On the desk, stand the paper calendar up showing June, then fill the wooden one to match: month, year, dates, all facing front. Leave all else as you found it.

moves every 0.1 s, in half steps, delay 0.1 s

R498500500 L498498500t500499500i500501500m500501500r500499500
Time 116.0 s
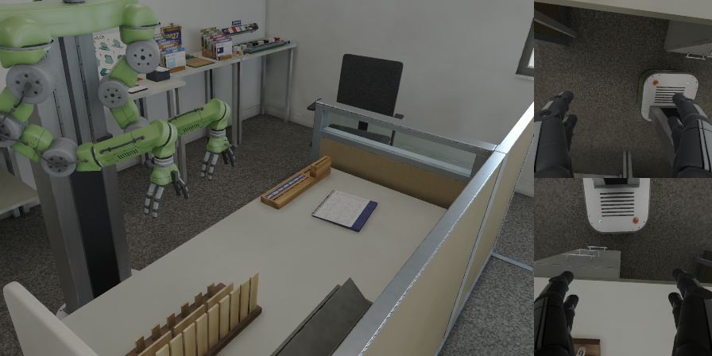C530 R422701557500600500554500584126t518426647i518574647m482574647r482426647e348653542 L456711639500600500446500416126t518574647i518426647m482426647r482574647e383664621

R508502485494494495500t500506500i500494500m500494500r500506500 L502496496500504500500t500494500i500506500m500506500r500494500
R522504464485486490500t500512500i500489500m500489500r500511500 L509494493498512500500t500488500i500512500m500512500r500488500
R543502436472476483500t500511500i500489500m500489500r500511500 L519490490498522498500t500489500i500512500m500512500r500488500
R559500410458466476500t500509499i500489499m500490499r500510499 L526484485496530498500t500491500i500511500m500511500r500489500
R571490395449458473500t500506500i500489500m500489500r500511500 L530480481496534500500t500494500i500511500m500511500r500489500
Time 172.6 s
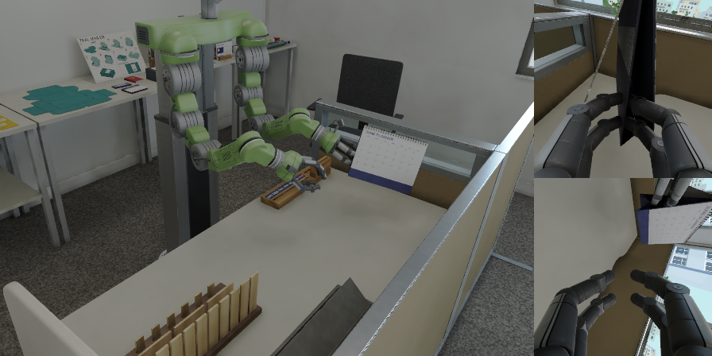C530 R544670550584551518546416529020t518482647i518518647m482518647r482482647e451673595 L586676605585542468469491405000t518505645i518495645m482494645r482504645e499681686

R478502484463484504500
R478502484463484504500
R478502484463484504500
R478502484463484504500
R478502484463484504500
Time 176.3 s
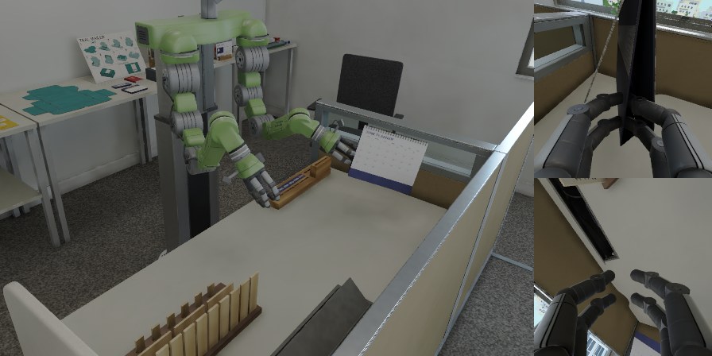C530 R505673522554580475464549579020t518482647i518518647m482518647r482482647e446674590 L586676605585542468469491405000t518505645i518495645m482494645r482504645e499681686

R465494486474476519500
R463492486476476522500
R463492488476478522500
R465494488478478520500
R477496494484486514500
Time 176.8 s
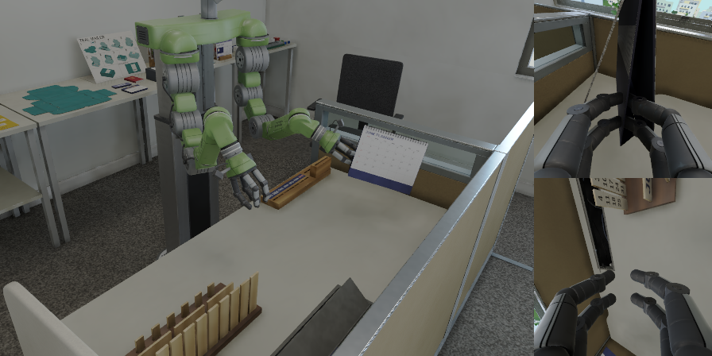C530 R496672518546583467440556557020t518482647i518518647m482518647r482482647e444674588 L586676605585542468469491405000t518505645i518495645m482494645r482504645e499681686

hold
hold
hold
Lt501471477i499526486m499531481r499463470 B500498500
B500492500
B500483501
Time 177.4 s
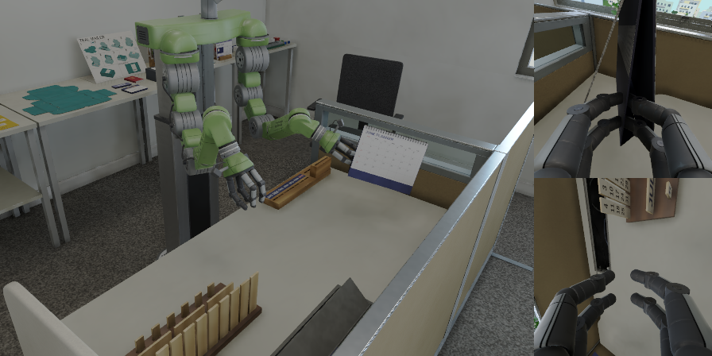C530 R494671517543583465435556552020t518482647i518518647m482518647r482482647e444674588 L586676605585542468469491405000t518505645i518495645m482494645r482504645e499681686

B500474501
B500465501
B500458501
B500451501
B500446501
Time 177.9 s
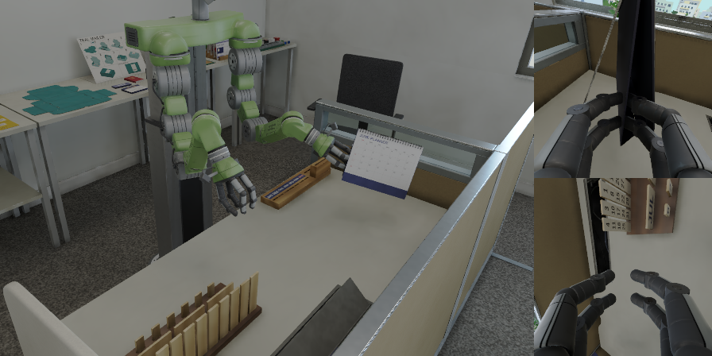C530 R485671506543583465435556551020t518482647i518518647m482518647r482482647e436674577 L578676594585542468469491405000t519505644i518494645m482494645r482504645e490681675

B500441501
B501438502
B501436502
B500436502
B500437502
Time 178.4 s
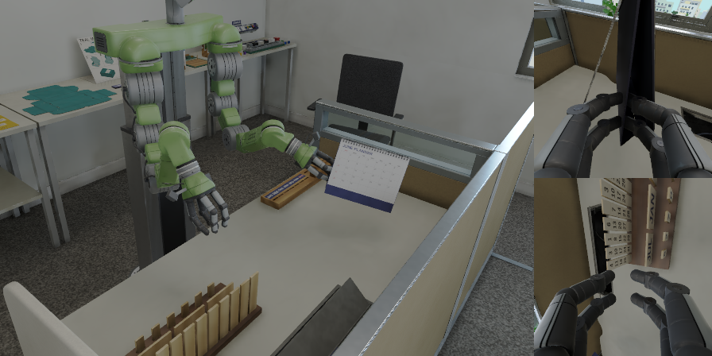C530 R468671482544583466434556551020t518482647i518518647m482518647r482482647e417674552 L559676570585542469470491405000t519505644i518494645m482494645r482504645e471681651

B500439502
B500442501
B500447501
B500453501
B500461501
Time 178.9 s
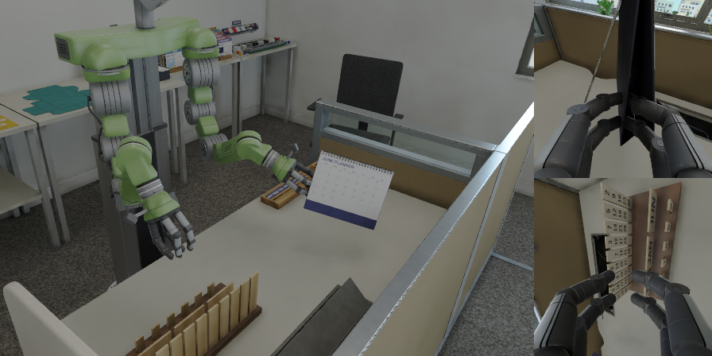C530 R449672457544583466434556551020t518482647i518518647m482518647r482482647e399674528 L541676546585542469470491405000t519505644i518494645m482494645r482504645e452681627

R501496506500500500500 B500468501
B501477501
B500486501
hold
hold
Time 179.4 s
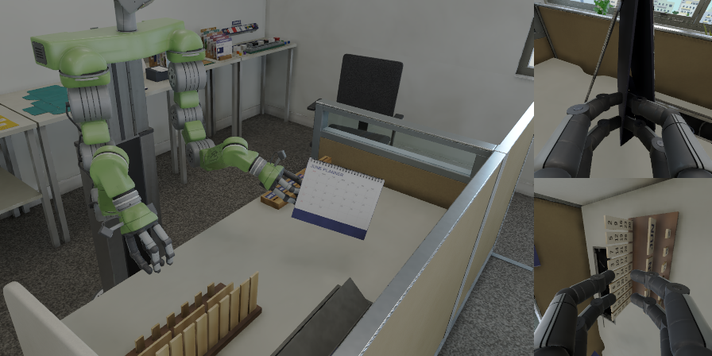C530 R441672445544583467434555551020t518482647i518518647m482518647r482482647e390674516 L532676534586542470471491405000t519505644i518494645m482494645r482504645e443681615

hold
hold
Lt500472478i499527485m499531481r499463471
hold
hold
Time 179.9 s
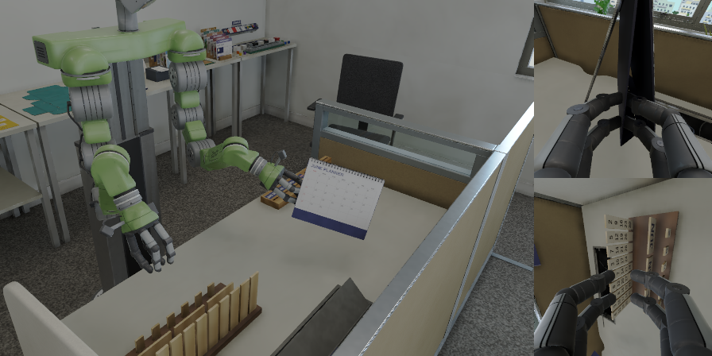C530 R441671446544583466434555551020t518482647i518518647m482518647r482482647e390674516 L532676535585542470471491405000t519505644i518494645m482494645r482504645e443681615

hold
hold
R500498504 L500500504
R500510502e502512498 L500510502e502512498
R498526502e502528498 L498524502e502528498
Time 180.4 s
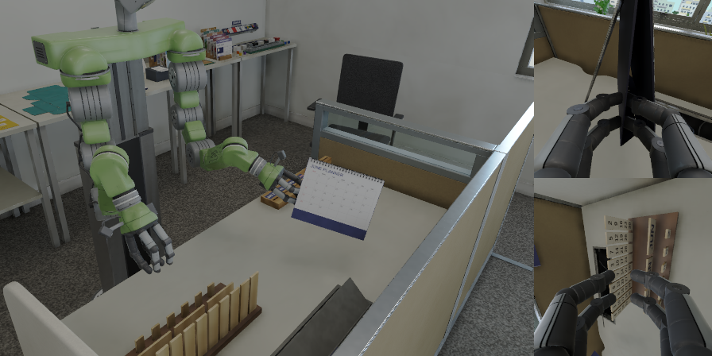C530 R441672446544583466434555551020t518482647i518518647m482518647r482482647e390674516 L532676535585542470471491405000t519505644i518494645m482494645r482504645e443681615

R500538502e502540498 L498536502e502540498
R500534502e502538498 L500536502e502540498
R500524504e502528498 L500526504e502528498
hold
hold
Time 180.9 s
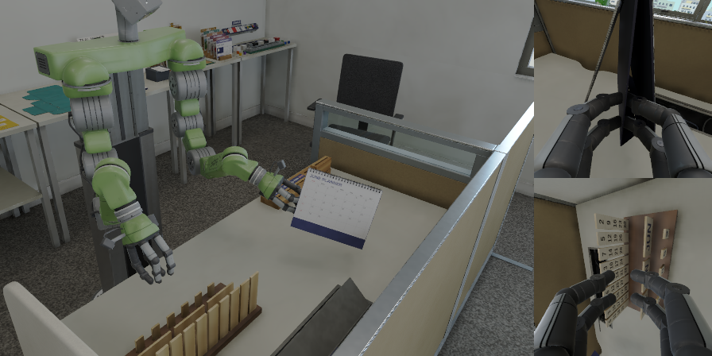C530 R441680445544583466434555551020t518482647i518518647m482518647r482482647e390683515 L532684535585542470471491405000t519505644i518494645m482494645r482504645e443689615

hold
hold
R500500502
L503502510500496498500
L516508536504482496500
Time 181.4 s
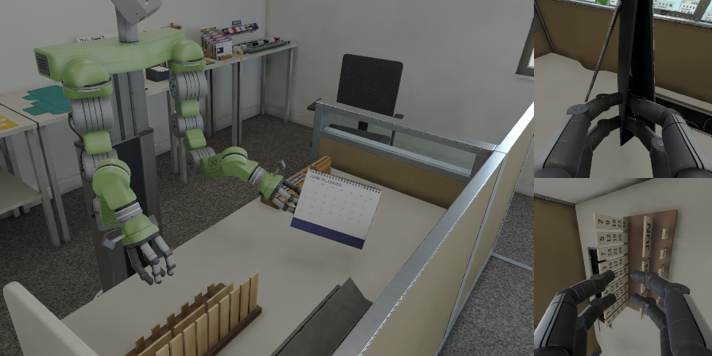C530 R441680446544583466434555551020t518482647i518518647m482518647r482482647e390683515 L532684535585542470471491405000t519505644i518494645m482493645r482504645e443689615

L532514562510468497500
L545516573513462495500
L553518576513462495500
L555522576512460497500
L557520576512460497500
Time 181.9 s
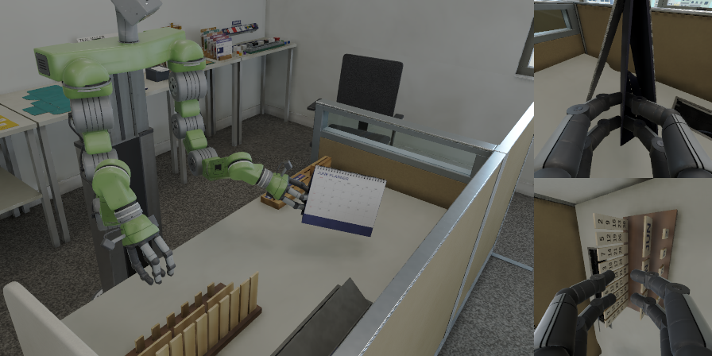C530 R441680446544583466434555551020t518482647i518518647m482518647r482482647e390683515 L541688549591542495495500400000t519505644i518494645m482493645r482504645e445689613

L555520574513460495500
L557520576513460495500
L557520576512460497500t500473479i499528484
L555520574512460497500
L555520574513462495500
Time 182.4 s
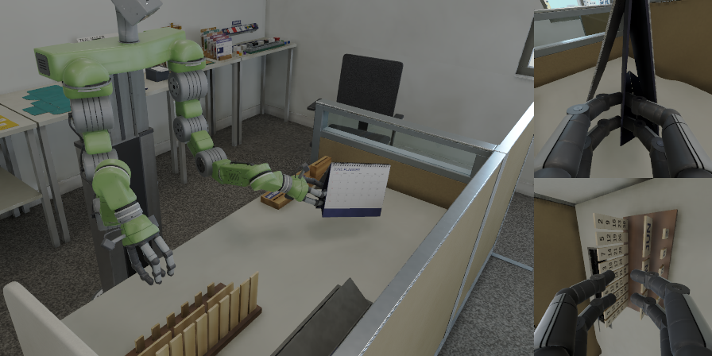C530 R441680446544583466434555551020t518482647i518518647m482518647r482482647e390683515 L555694570586539531530510405000t519505644i518494645m482493645r482504645e453686608

L557520574513462495500
L557522576512460497500
L557524576512462497500
L557530574512464497500
L553538570510470497500t500473480m500532480
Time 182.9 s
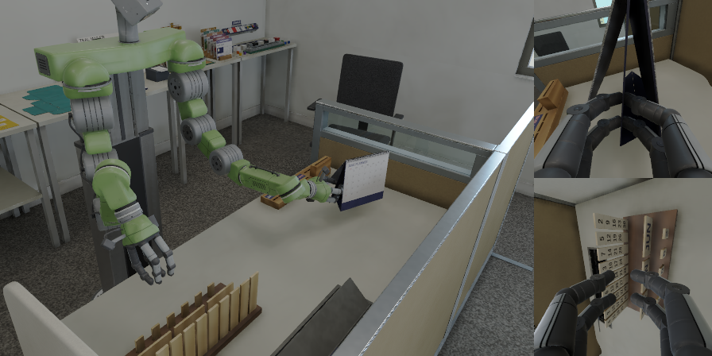C530 R441680446544583466434556551020t518482647i518518647m482518647r482482647e390683515 L570700590570532563561519423000t519505644i518494645m482493645r482504645e469680602

L542548559506480499500
L528558545502490498500
L511558525
L497550510
L492536503
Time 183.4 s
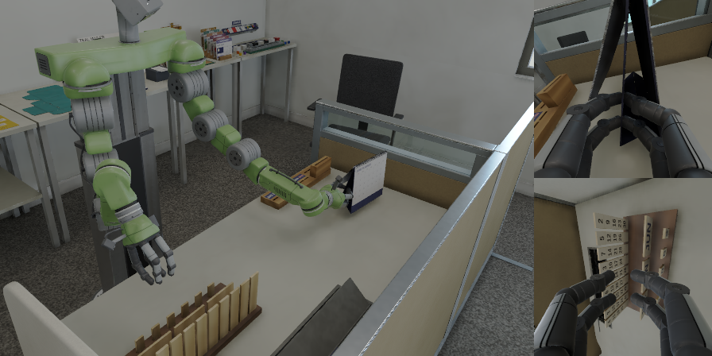C530 R441680446544583466434555551020t518482647i518518647m482518647r482482647e390683516 L579713603559528576573522435000t519505644i518494645m482493645r482504645e483672599

L487524507500502500500
L485512513
L478506518
L474502519
L472502521
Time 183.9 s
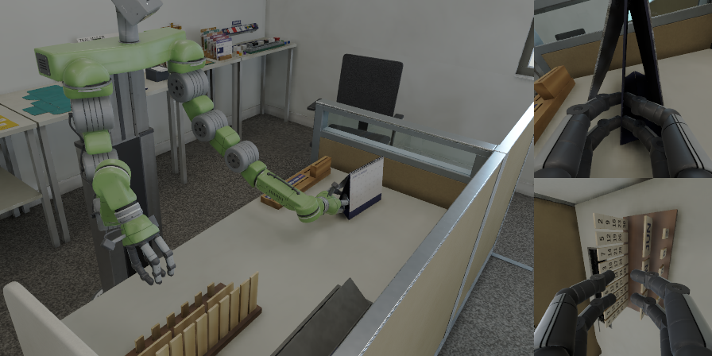C530 R441680446544583466434555551020t518482647i518518647m482518647r482482647e390683515 L577720605560528575572522434000t519505644i518494645m482493645r482504645e480676601

L472502521
L474502519
L474502519i500529484m500533479
L476502518
L482502514498500498500
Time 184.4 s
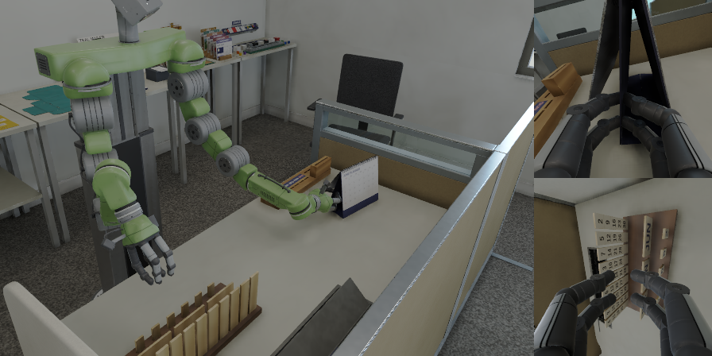C530 R441680446544583466434555551020t518482647i518518647m482518647r482482647e390683515 L570720610560528575572522434000t519504644i518494645m482493645r482504645e472684607

L489500509496498496500
L493500505495498493500t500474481i500530483m500534477r500464472
hold
L498500502498500498500
hold
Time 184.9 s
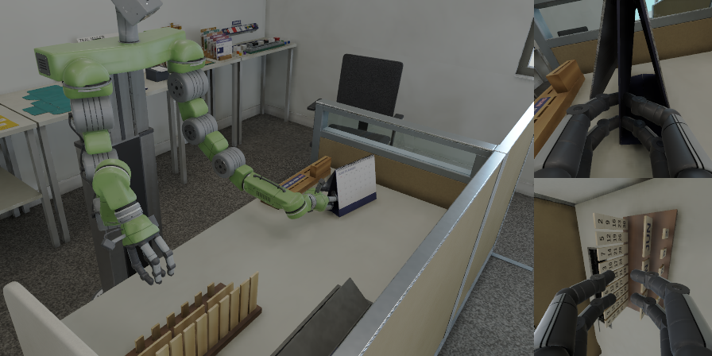C530 R441680446544583466434555551020t518482647i518518647m482518647r482482647e390683515 L567721611561527574573518434000t519504644i518494645m482493645r482503645e468687610

hold
Lt500482489i500520490m500524487r500475484
Lt500496498i500505498m500506498r500493497
Lt500501500i500499500m500499500r500501500
Lt500501500i500499500m500499500r500501500
Lt500501499i500499499m500499499r500501499
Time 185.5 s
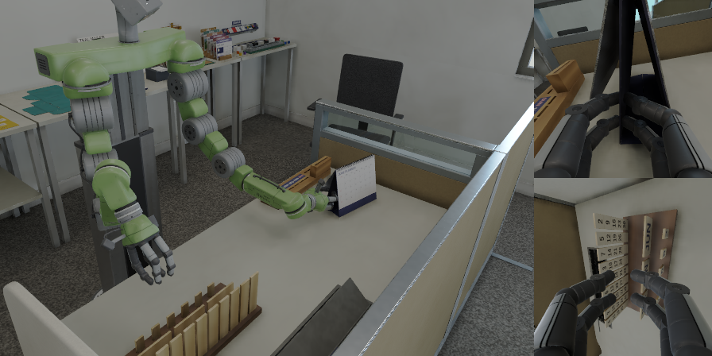C530 R441680446544583466434555551020t518482647i518518647m482518647r482482647e390683515 L567721611561527574573518434000t519507645i518492646m482491646r482506646e468687610

Lt500501499i500498499m500498499r500501499
Lt500507500i500492500m500493500r500510500
Lt500511501i500490501m500492500r500511501
L500498502t500513502i500492502m500494501
Lt500510502r500505501
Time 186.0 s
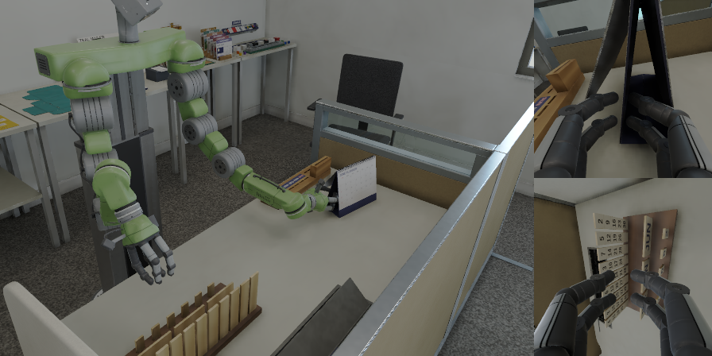C530 R441680446544583466434555551020t518482647i518518647m482518647r482482647e390683515 L567721611561527574573518434015t519516645i518485645m482484646r482514646e468687610

Lt500508502
Lt500499500i500503499m500503499r500497499
Lt500491498i500512496m500512496r500488496
Lt500486496i500516494m500516494r500484494
L498498500t500488496i500515494m500515494r500486494
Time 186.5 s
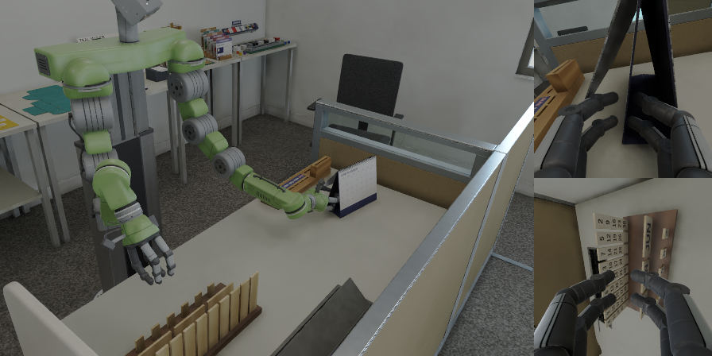C530 R441680446544583466434555551020t518482647i518518647m482518647r482482647e390683515 L567721611561527574573518434013t519517645i518489644m482489644r482511644e468687610

L493496493t500503502i500490503m500490503r500510503
L486494482i500485505m500486504r500514504
L475488469t500508503i500483505m500485504r500515504
L466480458t500503501i500493502m500494502r500506502
L457470447i500499500m500500501r500500501
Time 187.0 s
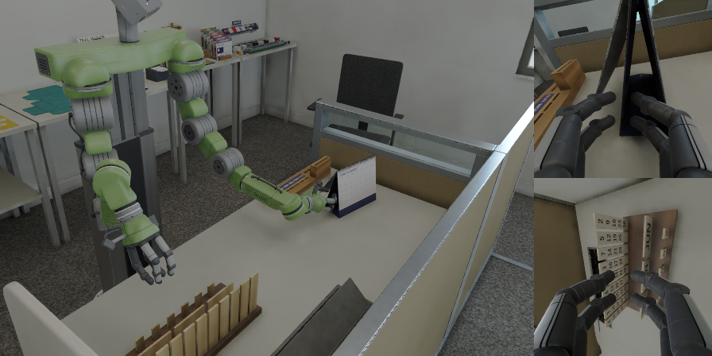C530 R441680446544583466434555551020t518482647i518518647m482518647r482482647e390683515 L564720607561527574573518434021t519518646i518481647m482480647r482520647e467687608

L453456449498500500500m500502500r500497500
L454434475494498495500t500499500
L467416507489498489500i500501500
L494404523482498480500
L517400530479496474500m500501500
